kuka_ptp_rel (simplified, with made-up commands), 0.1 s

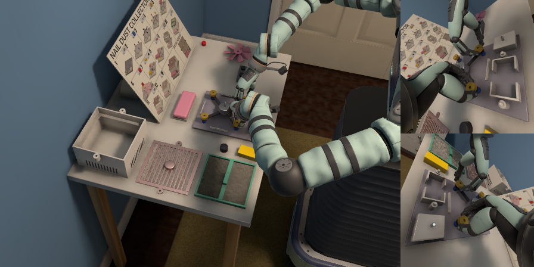R joints 69 47 -76 98 73 -49 33, 509 -55 47, -1 -1 -100, 60 80 -2, 17, tips 12 25 104, 20 53 105, 5 55 105. L joints 67 46 -73 101 64 -56 48, 509 54 46, 0 1 -100, -71 71 1, 17, tips 12 -24 104, 21 -53 106, 5 -53 105. Torso joints 221. Base. Camera 367 988 1166, 17 -60 -78, -96 -28 1

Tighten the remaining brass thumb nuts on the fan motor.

R: PTP_REL {A1 -1.68, A2 -2.02, A3 1.59, A4 1.83, A5 -5.24, A6 -9.73, A7 16.38}
R: GRIP(1.8)
L: PTP_REL {A1 1.11, A2 -0.31, A3 -0.51, A4 -4.00, A5 13.80, A6 1.59, A7 -21.30}
L: GRIP(1.6)
